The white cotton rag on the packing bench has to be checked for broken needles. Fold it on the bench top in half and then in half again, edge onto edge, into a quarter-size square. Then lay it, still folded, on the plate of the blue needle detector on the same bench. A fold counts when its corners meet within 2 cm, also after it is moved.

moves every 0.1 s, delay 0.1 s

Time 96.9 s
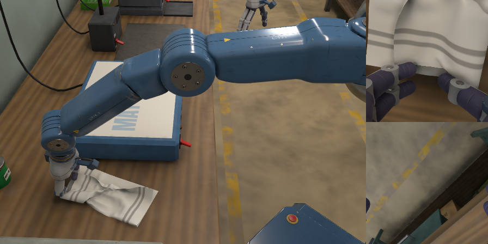C541 R570652564500600500426500432126t500425646i512574647m488574647e619546511 L425681396483596521486519403024t500521645i512480647m488480646e507581379

L508498499494505505500t500503500i500497500m500497500
L507499499492504505500i500497500m500497500
L506500498492502504500
L505500498494501503500
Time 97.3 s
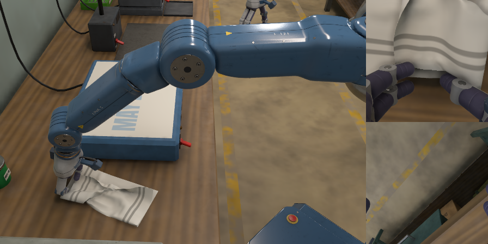C541 R571652564500600500426500432126t500425646i512574647m488574647e619546511 L426682396478597513479509403029t500524645i512477647m488477647e507577380

L504499497
L504499496498500501500t500501501
L504499496t500503501i500497500m500498500
L504499497499499500500t500504501
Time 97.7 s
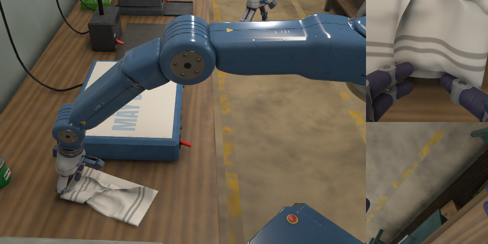C541 R571652564500600500426500432126t500425646i512574647m488574647e619546511 L426683397476597511478505403030t500524645i512477646m488477647e507576381

L504499498t500506501i500494501m500496500
L505499498499498500500t500506501i500494501
L505499498t500508501i500492501m500496500
L504499498t500508500i500492501m500497500
